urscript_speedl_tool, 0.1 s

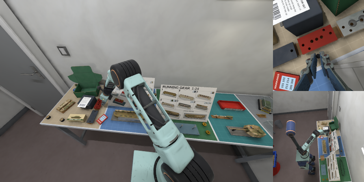R -310 695 514, -40 91 11, 27 0 96, 12. Base. Head 6 46. Camera 746, 0 72 70, 100 0 0

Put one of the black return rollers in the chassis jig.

speedl(in_tool([0.058, -0.017, -0.229, -0.25, -0.17, 0.57]), a=5)
rq_move(255)
set_base([0.000, 0.000, 0.00])
set_head([0.00, 0.00])
